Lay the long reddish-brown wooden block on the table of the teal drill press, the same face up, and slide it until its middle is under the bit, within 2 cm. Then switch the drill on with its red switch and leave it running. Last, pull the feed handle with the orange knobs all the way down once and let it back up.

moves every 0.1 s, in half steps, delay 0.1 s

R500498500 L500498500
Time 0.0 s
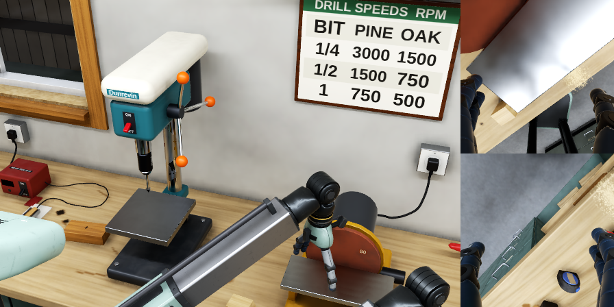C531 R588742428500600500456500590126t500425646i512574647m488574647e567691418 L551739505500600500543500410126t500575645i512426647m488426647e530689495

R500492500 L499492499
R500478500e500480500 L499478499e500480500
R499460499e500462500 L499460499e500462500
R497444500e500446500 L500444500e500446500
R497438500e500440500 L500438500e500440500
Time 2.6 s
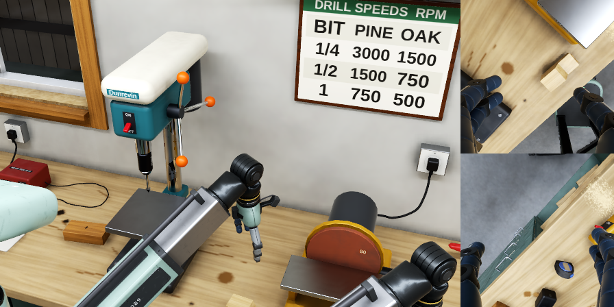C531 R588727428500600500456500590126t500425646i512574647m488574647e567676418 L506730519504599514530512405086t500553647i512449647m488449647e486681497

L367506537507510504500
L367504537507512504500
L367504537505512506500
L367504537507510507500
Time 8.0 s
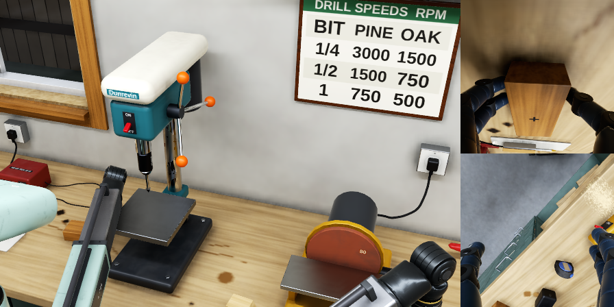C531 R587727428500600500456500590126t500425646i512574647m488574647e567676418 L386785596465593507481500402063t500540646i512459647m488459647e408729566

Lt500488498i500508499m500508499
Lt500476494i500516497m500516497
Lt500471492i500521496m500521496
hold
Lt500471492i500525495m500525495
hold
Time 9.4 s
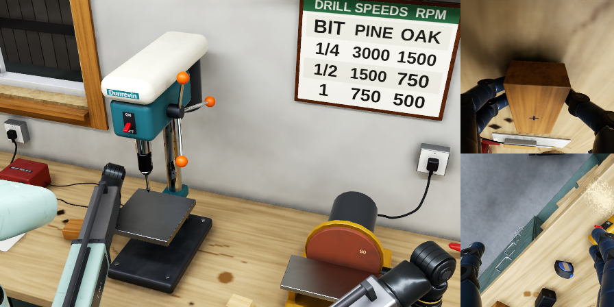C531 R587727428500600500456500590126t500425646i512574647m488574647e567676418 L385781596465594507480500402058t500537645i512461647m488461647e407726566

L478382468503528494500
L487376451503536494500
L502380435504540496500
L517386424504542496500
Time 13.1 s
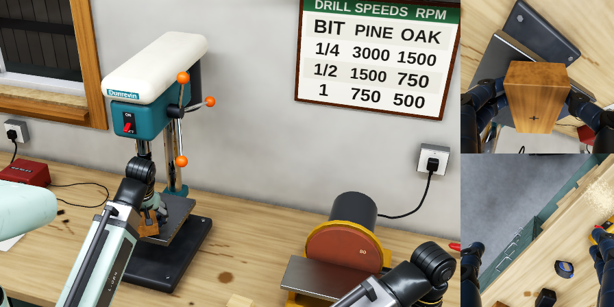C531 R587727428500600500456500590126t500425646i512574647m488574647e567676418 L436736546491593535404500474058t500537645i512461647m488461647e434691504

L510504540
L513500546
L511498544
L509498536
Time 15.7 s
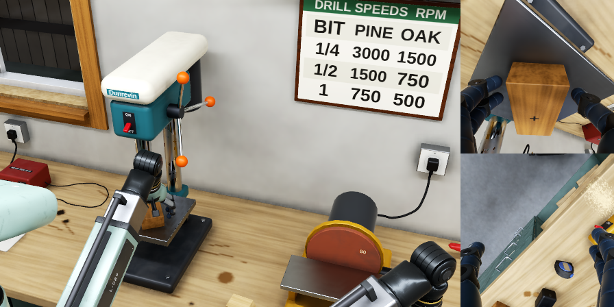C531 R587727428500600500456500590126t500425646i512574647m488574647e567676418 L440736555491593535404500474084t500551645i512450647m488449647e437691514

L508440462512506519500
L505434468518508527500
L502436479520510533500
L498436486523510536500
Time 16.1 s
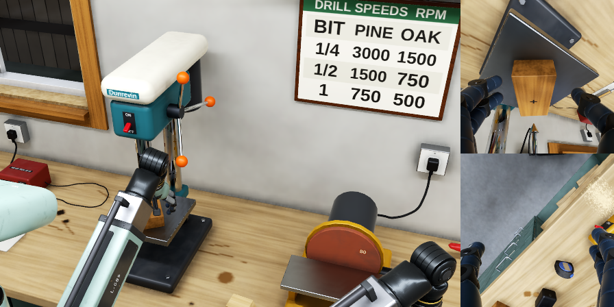C531 R587727428500600500456500590126t500425646i512574647m488574647e567676418 L440726549481588543403491477084t500551645i512450647m488449647e442686506

L496438490523510536500
L495438491524510538500
L496440493524510538500
L496440493526510536500
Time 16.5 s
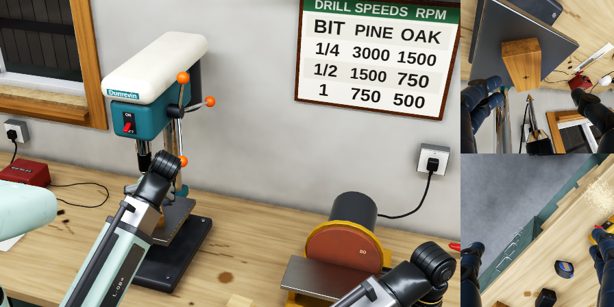C531 R587727428500600500456500590126t500425646i512574647m488574647e567676418 L439715548466576556406473480084t500551645i512450647m488449647e448683498

L496440493526510536500
L496440493524510538500
L495440494524510538500
R500498500 L496438496523510536500
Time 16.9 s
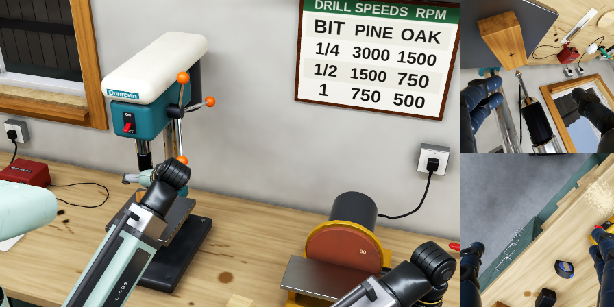C531 R587727428500600500456500590126t500425646i512574647m488574647e567676418 L438704547455557569413455481084t500551645i512450647m488449647e452683491

L496438496523510536500
L499436499524510538500
L500432503526510536500
L505426509524510535500
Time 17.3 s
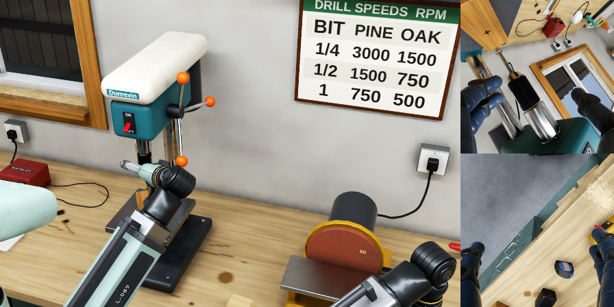C531 R587727428500600500456500590126t500425646i512574647m488574647e567676418 L438693547450536578423440478084t500551645i512450647m488449647e454685485

L508428514520508530500
L509438519515506522500
L507456516
hold
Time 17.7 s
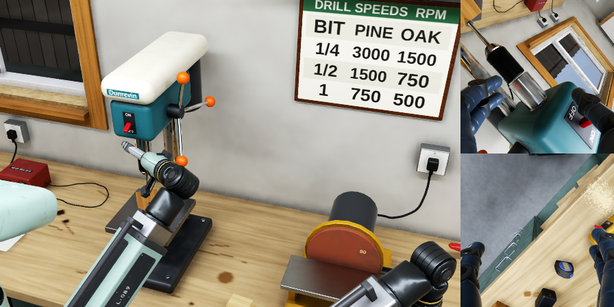C531 R587727428500600500456500590126t500425646i512574647m488574647e567676418 L439681550449519584432431474084t500551645i512450647m488449647e456684484

L500490503501500501500
hold
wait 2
L503490500
L503482500
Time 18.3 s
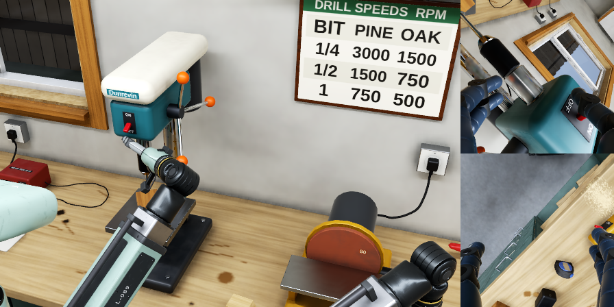C531 R587727428500600500456500590126t500425646i512574647m488574647e567676418 L439679550449518584433430474084t500551645i512450647m488449647e456683485

L503474500
L500470500
L500470500
L500470500
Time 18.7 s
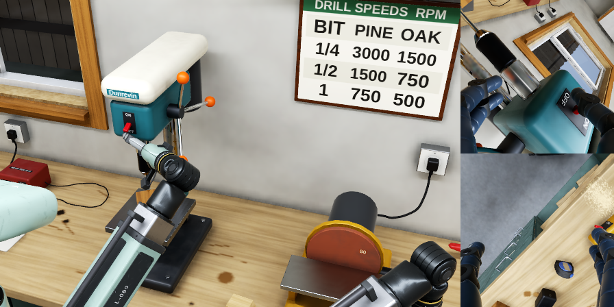C531 R587727428500600500456500590126t500425646i512574647m488574647e567676418 L439675551449518584433431474083t500550645i512450647m488449647e457680485

L500480500
hold
hold
hold
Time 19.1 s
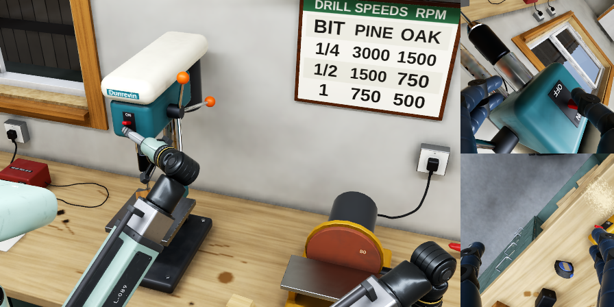C531 R587727428500600500456500590126t500425646i512574647m488574647e567676418 L439672551449518584433431474084t500551645i512450647m488449647e457677486

hold
hold
hold
hold
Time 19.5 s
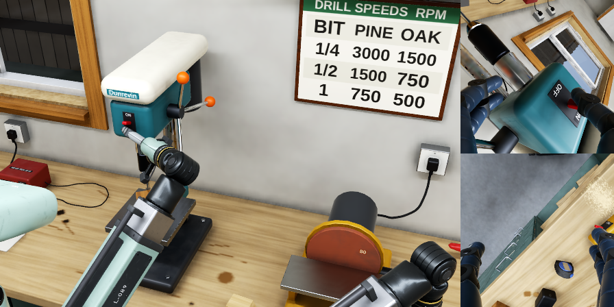C531 R587727428500600500456500590126t500425646i512574647m488574647e567676418 L439672551449518584433430474084t500551645i512450647m488449647e457677486

hold
hold
L495500486t500489500i500509500m500509500
L493500469501500499500t500487500i500512500m500511500
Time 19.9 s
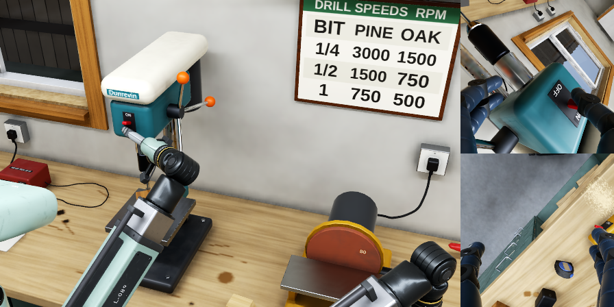C531 R587727428500600500456500590126t500425646i512574647m488574647e567676418 L439672551449518584433430474084t500551645i512450647m488449647e457677486

L506494451509498495500i500512500m500512500
L527482444516494488500i500512500m500512500
L552462456522492479500t500496500i500505500m500505500
L570440478526490475500t500496501i500505500m500500499
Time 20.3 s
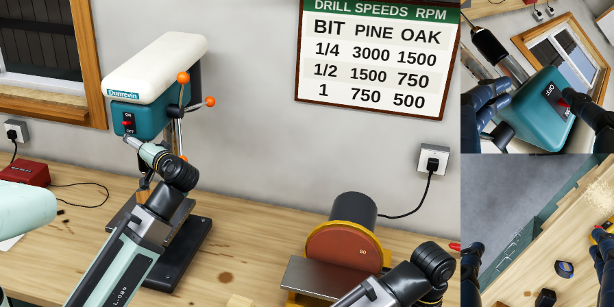C531 R587727428500600500456500590126t500425646i512574647m488574647e567676418 L440671544449516584431434471060t500538645i512463647m488459647e458678480

L577428497529488473500t500499500i500501500m500501500
L579422508532486473500t500494499i500506499m500507499
L579418511533486471500t500498500i500502500m500505500
L577416512533488471500t500497500i500502500m500501500
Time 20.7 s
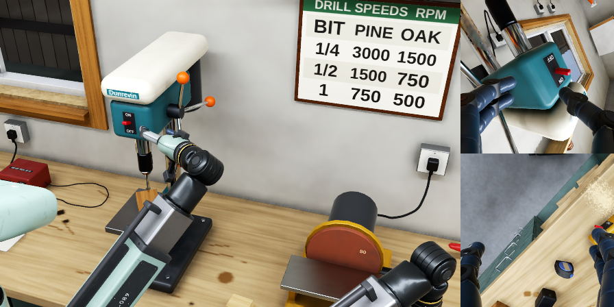C531 R587727428500600500456500590126t500425646i512574647m488574647e567676418 L453660541445510583425451456052t500535645i512467647m488464647e471670480

L576416514532488473500t500501500i500499500m500501500
L574418515532488473500
L573418519532488473500
L566420523533488474500
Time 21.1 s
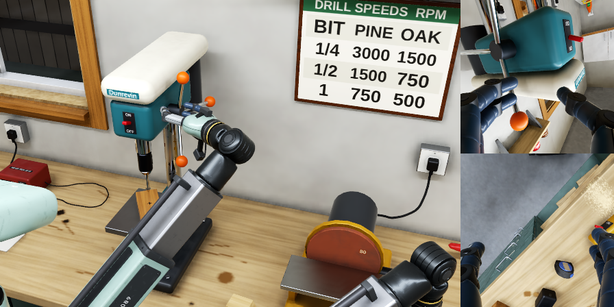C531 R587727428500600500456500590126t500425646i512574647m488574647e567676418 L466645543439505579422475442048t500533645i512469647m488467646e487658485

L540434534529490478500
L510452546522492482500
L481472550
L469486549506498495500
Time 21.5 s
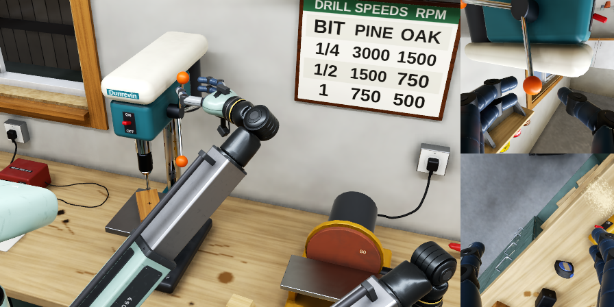C531 R588727428500600500456500590126t500425646i512574647m488574647e567676418 L474633549435500576424497435048t500534645i512468646m488468646e498649492

L466496540
L471498530
L481498518
hold
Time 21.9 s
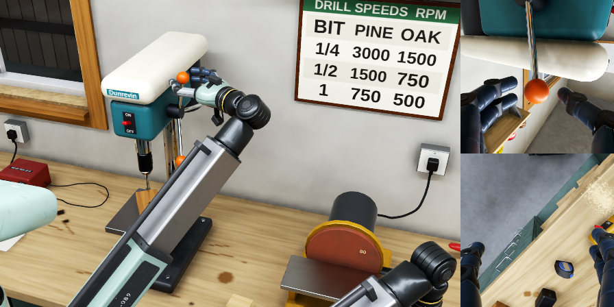C531 R587727428500600500456500590126t500425646i512574647m488574647e567676418 L469632557434500575425500434048t500534645i512468646m488468646e494647499

hold
hold
hold
hold
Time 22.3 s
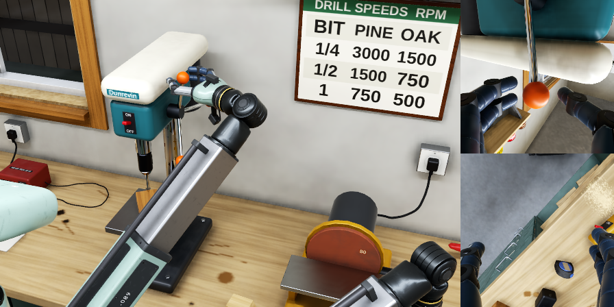C531 R588727428500600500456500590126t500425646i512574647m488574647e567676418 L468632558434500575425500434048t500534645i512468646m488468646e493647500

hold
hold
hold
hold
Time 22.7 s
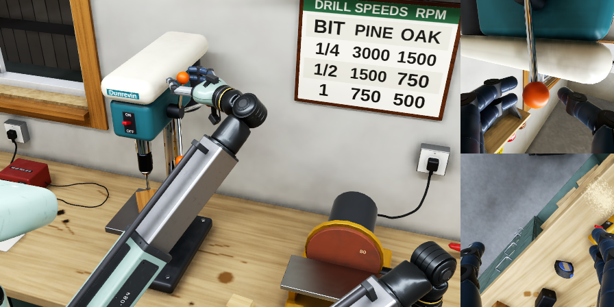C531 R587727428500600500456500590126t500425646i512574647m488574647e567676418 L468632558434500575425500434048t500534645i512468646m488468646e493647500

hold
hold
hold
hold
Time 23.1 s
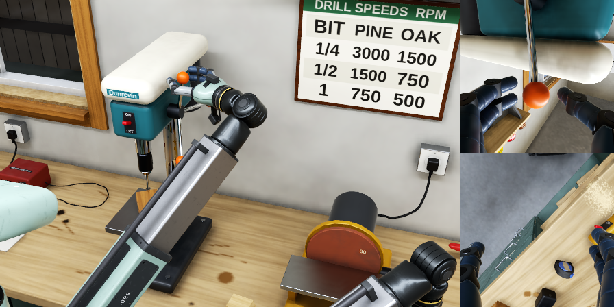C531 R587727428500600500456500590126t500425646i512574647m488574647e567676418 L468632558434500575425500434048t500534645i512468646m488468646e493647500

hold
hold
hold
hold
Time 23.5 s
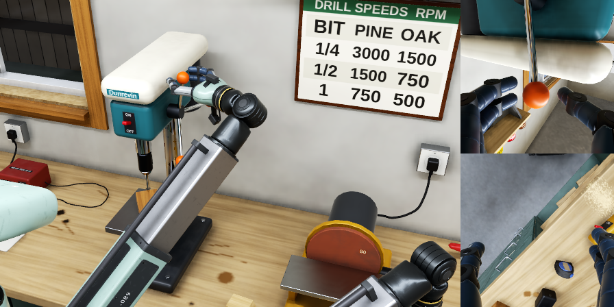C531 R587727428500600500456500590126t500425646i512574647m488574647e567676418 L468632558434500575425500434048t500534645i512468646m488468646e493647500

hold
hold
hold
hold
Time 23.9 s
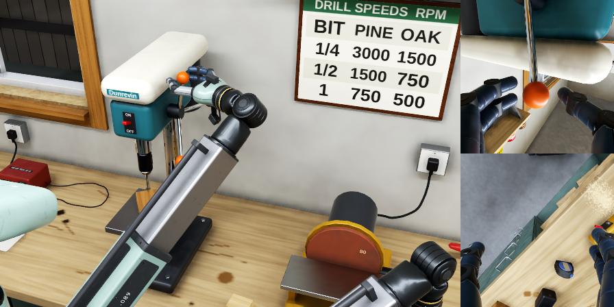C531 R587727428500600500456500590126t500425646i512574647m488574647e567676418 L468632558434500575425500434048t500534645i512468646m488468646e493647500

hold
hold
hold
hold
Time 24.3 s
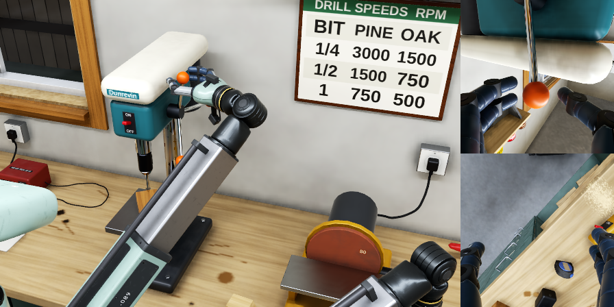C531 R588727428500600500456500590126t500425646i512574647m488574647e567676418 L468632558434500575425500434048t500534645i512468646m488468646e493647500

hold
hold
hold
hold
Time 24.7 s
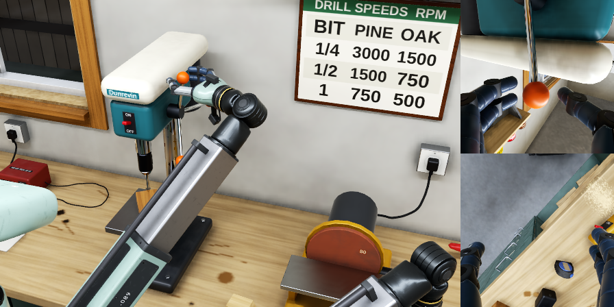C531 R588727428500600500456500590126t500425646i512574647m488574647e567676418 L468632558434500575425500434048t500534645i512468646m488468646e493647500

hold
hold
hold
hold
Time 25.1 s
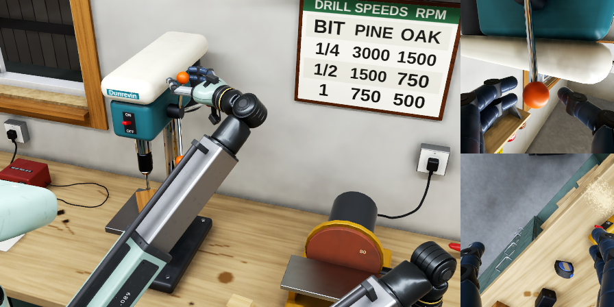C531 R588727428500600500456500590126t500425646i512574647m488574647e567676418 L468632558434500575425500434048t500534645i512468646m488468646e493647500

hold
hold
hold
hold
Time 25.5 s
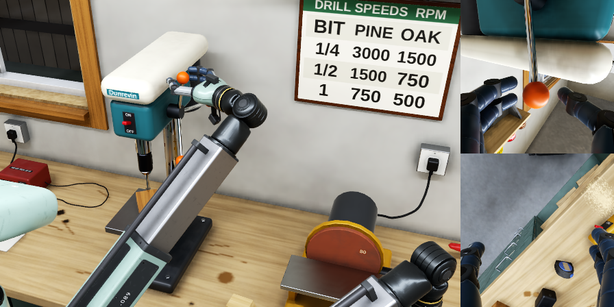C531 R588727428500600500456500590126t500425646i512574647m488574647e567676418 L468632558434500575425500434048t500534645i512468646m488468646e493647500

hold
hold
hold
hold
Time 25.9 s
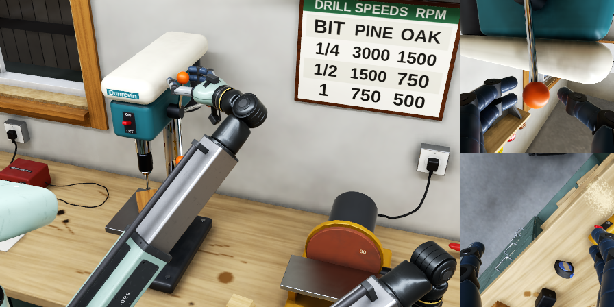C531 R587727428500600500456500590126t500425646i512574647m488574647e567676418 L468632558434500575425500434048t500534645i512468646m488468646e493647500

hold
hold
hold
hold
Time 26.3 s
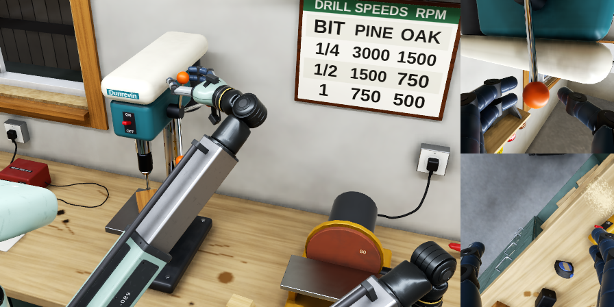C531 R587727428500600500456500590126t500425646i512574647m488574647e567676418 L468632558434500575425500434048t500534645i512468646m488468646e493647500

hold
hold
hold
hold
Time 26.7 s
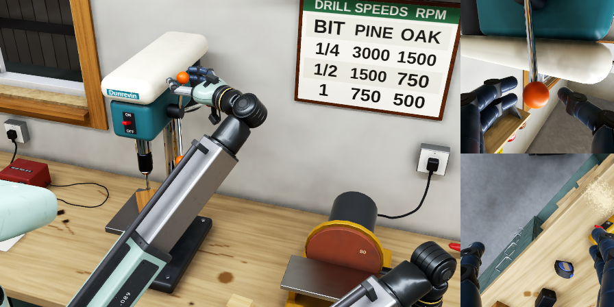C531 R587727428500600500456500590126t500425646i512574647m488574647e567676418 L468632558434500575425500434048t500534645i512468646m488468646e493647500

hold
hold
hold
hold
